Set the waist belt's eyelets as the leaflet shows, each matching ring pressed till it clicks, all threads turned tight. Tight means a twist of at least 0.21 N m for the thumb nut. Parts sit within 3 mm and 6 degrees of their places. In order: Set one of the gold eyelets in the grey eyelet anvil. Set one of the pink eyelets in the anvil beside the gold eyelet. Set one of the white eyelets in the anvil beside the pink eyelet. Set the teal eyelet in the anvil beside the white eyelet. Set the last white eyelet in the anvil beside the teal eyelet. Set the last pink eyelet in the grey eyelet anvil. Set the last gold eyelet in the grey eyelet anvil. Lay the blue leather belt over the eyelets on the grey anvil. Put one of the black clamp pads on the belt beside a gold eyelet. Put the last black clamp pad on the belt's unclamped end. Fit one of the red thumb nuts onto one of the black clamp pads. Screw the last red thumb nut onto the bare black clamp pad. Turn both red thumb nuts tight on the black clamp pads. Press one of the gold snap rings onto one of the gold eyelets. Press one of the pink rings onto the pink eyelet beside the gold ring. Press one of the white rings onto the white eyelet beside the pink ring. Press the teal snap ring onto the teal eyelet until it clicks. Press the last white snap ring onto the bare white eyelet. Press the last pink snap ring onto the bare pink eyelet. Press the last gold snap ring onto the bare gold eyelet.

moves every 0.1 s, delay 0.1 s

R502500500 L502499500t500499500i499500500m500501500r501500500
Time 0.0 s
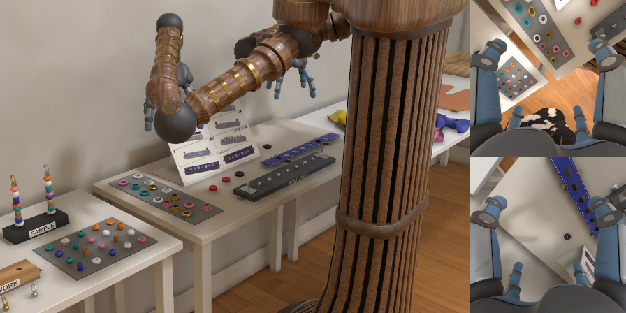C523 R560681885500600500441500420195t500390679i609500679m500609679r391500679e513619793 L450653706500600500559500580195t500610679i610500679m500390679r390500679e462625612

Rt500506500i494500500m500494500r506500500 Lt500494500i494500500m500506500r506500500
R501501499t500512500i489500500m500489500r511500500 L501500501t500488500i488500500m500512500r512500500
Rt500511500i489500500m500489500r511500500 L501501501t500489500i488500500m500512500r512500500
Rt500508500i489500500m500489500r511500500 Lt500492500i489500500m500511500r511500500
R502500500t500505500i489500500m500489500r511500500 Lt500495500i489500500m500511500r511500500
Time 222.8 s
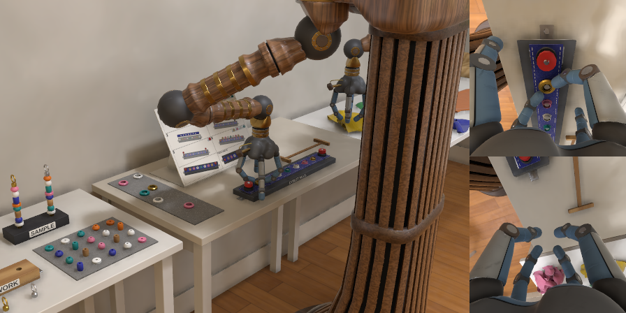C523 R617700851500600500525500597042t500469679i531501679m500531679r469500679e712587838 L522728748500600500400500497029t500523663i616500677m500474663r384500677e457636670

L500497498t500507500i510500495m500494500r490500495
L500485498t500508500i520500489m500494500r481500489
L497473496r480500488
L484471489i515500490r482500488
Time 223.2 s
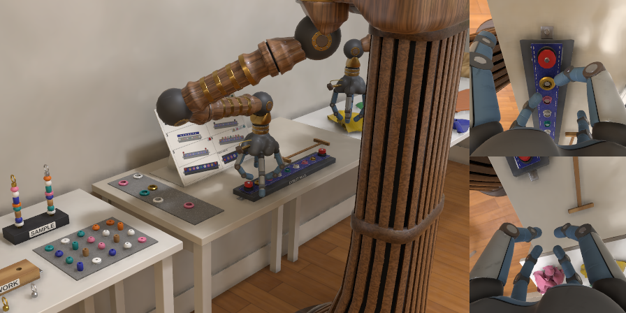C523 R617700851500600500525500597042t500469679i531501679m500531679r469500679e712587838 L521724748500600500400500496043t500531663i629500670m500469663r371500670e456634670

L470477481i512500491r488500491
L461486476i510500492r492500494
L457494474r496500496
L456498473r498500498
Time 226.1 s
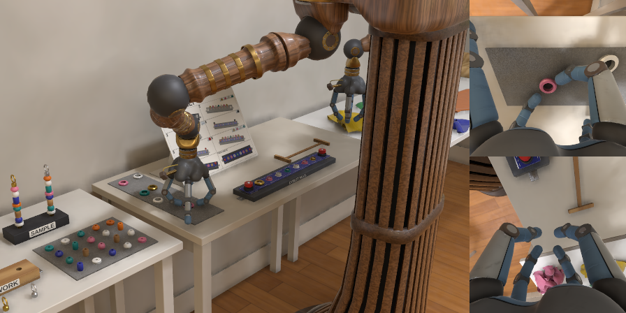C523 R617700851500600500525500597042t500469679i531501679m500531679r469500679e712587838 L461734713500600500400500497045t500533663i646500657m500468663r354500657e457612623

Lt500497500m500505500
Lt500494500m500505500
Lm500505500
Lt500495500m500506500
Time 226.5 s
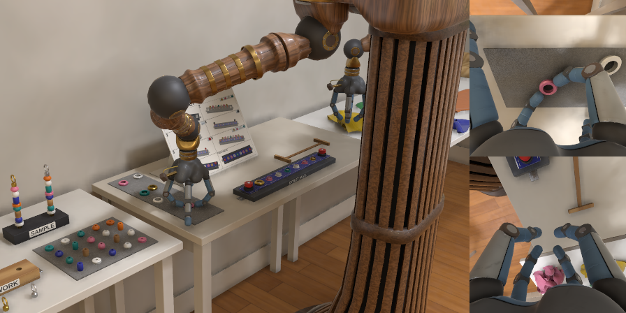C523 R617700851500600500525500597042t500469679i531501679m500531679r469500679e712587838 L461735713500600500400500497034t500527663i646500657m500474663r354500657e457613623

Lt500499499i499500501m500503498r501500501
Lt500498497i496500504m500506495r505500504
L500499499i494500505r508500506
L500492500t500495498i492500506m500506497r508500506
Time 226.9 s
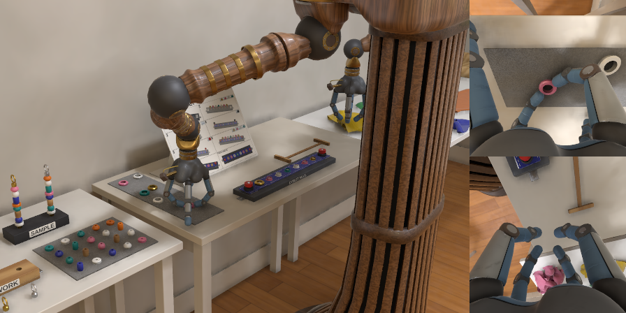C523 R617700851500600500525500597042t500469679i531501679m500531679r469500679e712587838 L461735713500600500400500497030t500526663i645500658m500476663r355500659e457612623

L501484500t500495498i492500506r506500505
L504477501t500495498i493500505m500506498r505500504
L509473504t500495497i493500505m500507496r507500505
L521476512i492500505m500509495r508500505
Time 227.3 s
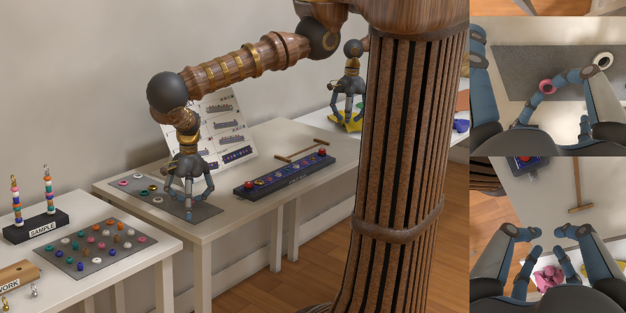C523 R617700851500600500525500597042t500469679i531501679m500531679r469500679e712587838 L462729713500600500400500496029t500525663i635500666m500476663r364500665e456609622

L532482520t500494496i492500505r508500505
L539490525i492500505m500510494r508500505
L542496527i492500505r508500505
L544499527i491500504r509500505
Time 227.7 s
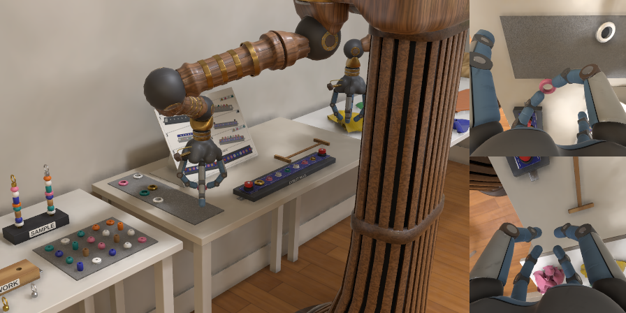C523 R617700851500600500525500597042t500469679i531501679m500531679r469500679e712587838 L472721720500600500400500496029t500525663i627500671m500476663r372500671e454609628

L544500526
L544500526i495500502
L543500527r503500501
L543500527
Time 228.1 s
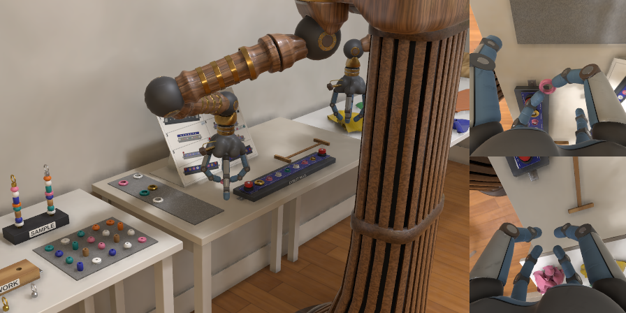C523 R617700851500600500525500597042t500469679i531501679m500531679r469500679e712587838 L494721734500600500400500496029t500525663i617500676m500476663r382500676e452619644

L544500527
L543500526
L542500526
L538500523
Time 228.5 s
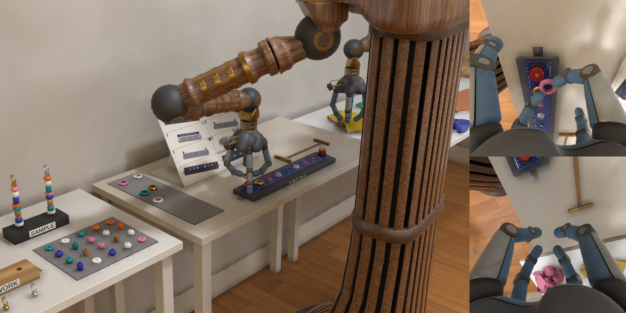C523 R617700851500600500525500597042t500469679i531501679m500531679r469500679e712587838 L513721746500600500400500496029t500525663i616500677m500476663r384500677e454630663

L534501520
L528503516
L521505512
L511507506
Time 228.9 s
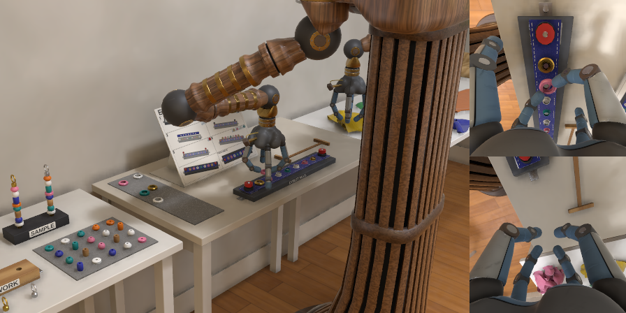C523 R617700851500600500525500597042t500469679i531501679m500531679r469500679e712587838 L529722756500600500400500496029t500525663i616500677m500476663r384500677e459638680

L504508501
L501505499
hold
L500500499
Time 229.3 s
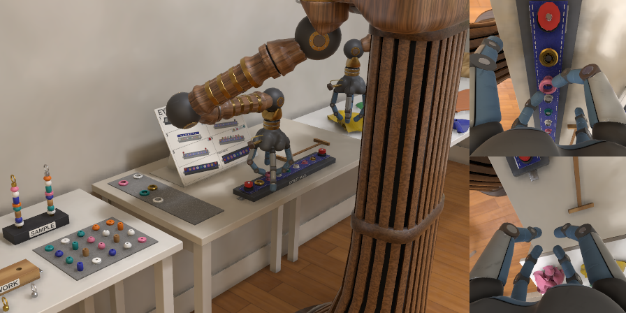C523 R617700851500600500525500597042t500469679i531501679m500531679r469500679e712587838 L532725758500600500400500496029t500525663i616500677m500476663r384500677e461641683

hold
hold
hold
L500502498
L499505499
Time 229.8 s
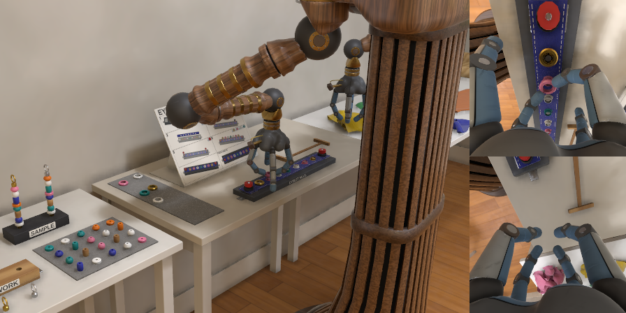C523 R617700851500600500525500597042t500469679i531501679m500531679r469500679e712587838 L532725758500600500400500497029t500525663i616500677m500476663r384500677e461641683

L500505499
L500504499
L500503499
L500503498
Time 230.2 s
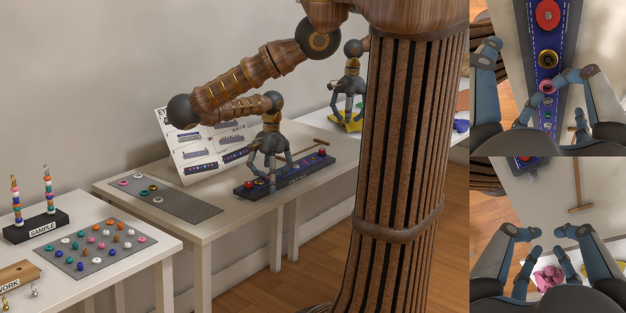C523 R617700851500600500525500597042t500469679i531501679m500531679r469500679e712587838 L532727758500600500400500497029t500525663i616500677m500476663r384500677e462642682

L500503498
L500503499
L501502499
L501502499
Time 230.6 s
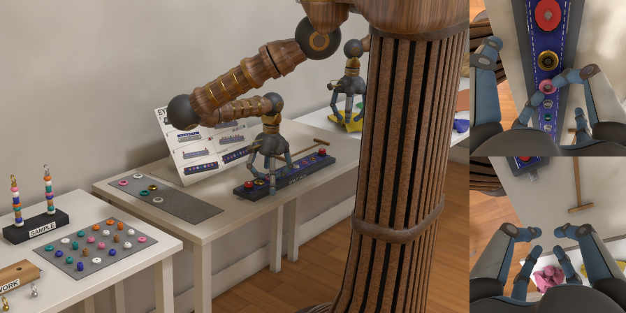C523 R617700851500600500525500597042t500469679i531501679m500531679r469500679e712587838 L531729758500600500400500497029t500525663i616500677m500476663r384500677e462642682

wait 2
L500504499t500491495i502500500m500513492r498500499
L500506499t500485490i505500498m500522485r496500498
L500507499t500480485i503500499m500530476
L501508499i499500500r499500500
L501510499r502500501
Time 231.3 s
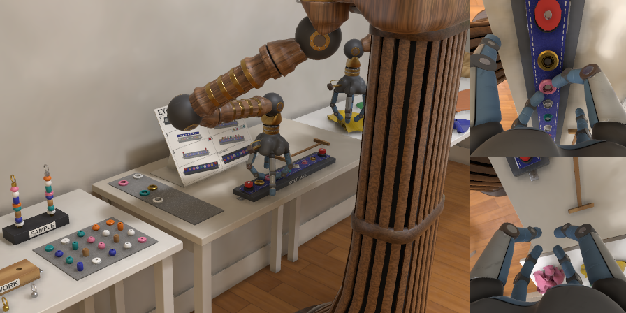C523 R617700851500600500525500597042t500469679i531501679m500531679r469500679e712587838 L531729758500600500400500496029t500525663i619500676m500476663r382500676e462642682

L500511498i497500501r503500502
L501511499
hold
L501511499
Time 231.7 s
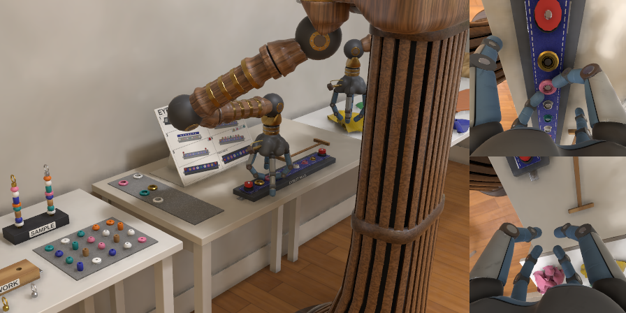C523 R617700851500600500525500597042t500469679i531501679m500531679r469500679e712587838 L531729758500600501400500496029t500525662i617500676m500476662r383500677e462642682

hold
L500507499
L500502499
L501499499
L501497499
L501497499
